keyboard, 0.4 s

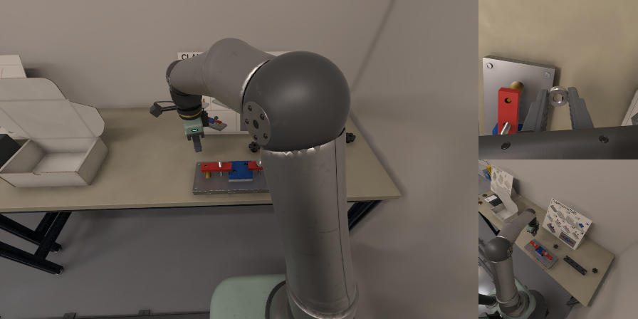R -135 448 462, -1 100 1, -29 -1 96, 24. Camera 547, 0 75 66, 100 0 0

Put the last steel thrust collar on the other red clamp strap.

> d62 r25 s52 x9
